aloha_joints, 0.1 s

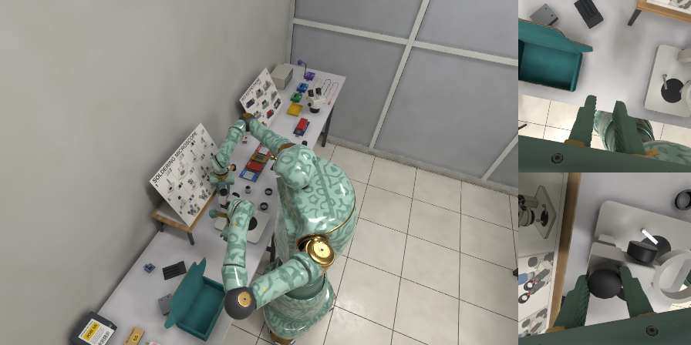R joints 94 64 -88 130 123 -109 14, 370 -259 221, 0 0 -100, -100 6 0, 36. L joints 110 32 -78 131 131 -112 -74, 358 70 354, 26 -14 -96, -51 -86 -1, 22. Torso joints 339. Base. Camera 326 720 1443, -9 -66 -75, -99 12 1
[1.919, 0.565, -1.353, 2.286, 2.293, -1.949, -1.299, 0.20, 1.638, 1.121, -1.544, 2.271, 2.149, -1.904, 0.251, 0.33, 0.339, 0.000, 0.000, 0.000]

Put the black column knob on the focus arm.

[1.919, 0.565, -1.352, 2.285, 2.293, -1.949, -1.300, 0.20, 1.680, 1.122, -1.598, 2.273, 2.130, -1.862, 0.719, 0.24, 0.338, 0.000, 0.000, 0.000]
